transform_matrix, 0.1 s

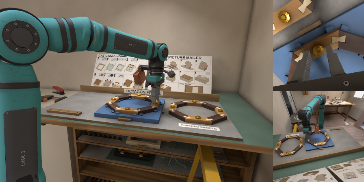R 634 -190 80, 0 0 -100, -100 5 0, 31. Base. Camera -138 -461 338, 87 42 -26, 44 -90 1
matrix: -0.054 -0.999 -0.001 0.634 -0.999 0.054 0.004 -0.190 -0.004 0.001 -1.000 0.080; gripper: 0.031
base: 0.000 0.000 0.000

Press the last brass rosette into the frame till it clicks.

matrix: -0.054 -0.999 -0.001 0.635 -0.999 0.054 0.005 -0.190 -0.005 0.002 -1.000 0.115; gripper: 0.071
